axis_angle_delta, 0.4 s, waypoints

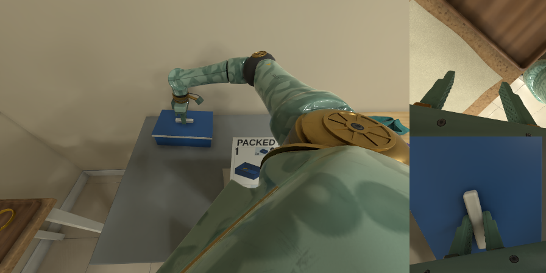R 539 -377 98, 1 0 -100, -61 79 -1, 18. L 445 618 112, 1 0 -100, -35 -94 0, 70. Base. Head -49 49. Camera 123 -59 558, 44 -50 -75, -75 -66 0

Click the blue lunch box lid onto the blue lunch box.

right position: -0.2 0.1 1.0; rotation: -0.84 -0.54 -0.03 0.4; gripper: 0.0
left position: 0.0 0.0 0.1; rotation: -0.09 -0.96 -0.28 0.1
base: 0.0 0.0 0.0
head: 0.1 0.0
